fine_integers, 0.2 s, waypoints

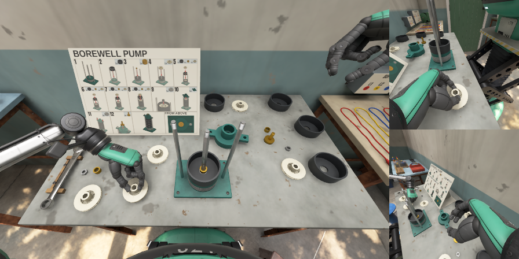R 401 -293 314, -31 45 -84, 82 57 1, 16, tips 15 31 124, 24 62 125, 7 62 125, -10 40 66, -21 39 59. L 269 181 31, -54 -8 -83, -16 99 0, 3, tips 16 -37 124, 16 -67 125, 7 -43 65, -9 -41 58, -21 -40 52. Base. Head 0 45. Camera 125 0 472, 63 0 -78, 0 -100 0
40077,-29348,31445,-12017,-23205,-3651,1642,1526,3091,12414,2382,6236,12517,652,6229,12546,-990,4003,6582,-2097,3895,5948,26898,18065,3070,2008,-25516,586,330,1581,-3675,12422,1566,-6672,12543,676,-4338,6506,-948,-4073,5781,-2123,-4009,5234,0,0,0,16,7858

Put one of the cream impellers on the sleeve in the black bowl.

40081,-29362,31443,-12016,-23205,-3653,1631,1513,3096,12414,2380,6241,12516,650,6226,12549,-996,4008,6636,-2068,3897,5951,28198,16874,6249,1895,-25435,543,0,1653,-4601,12121,1678,-5727,12317,675,-4439,6373,-1048,-4173,5681,-2093,-4026,5217,17,12,1,7,7843
